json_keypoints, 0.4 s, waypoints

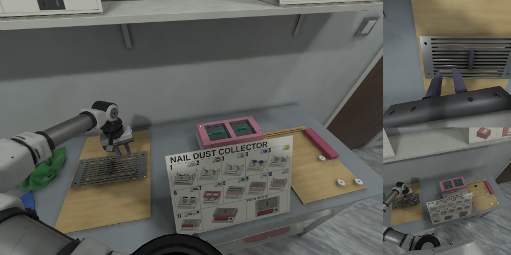R 742 167 95, -1 -1 -100, -19 98 -1, 26. Base. Camera 250 -17 673, 70 -15 -70, -21 -98 0
{"arm": {"points": [743.0, 167.4, 215.1, 746.6, 144.1, 95.3, 737.9, 189.0, 95.0]}, "base": [0.0, 0.0, 0.000]}

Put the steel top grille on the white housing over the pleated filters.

{"arm": {"points": [735.0, 240.6, 207.2, 733.2, 217.7, 87.3, 735.4, 263.3, 87.2]}}
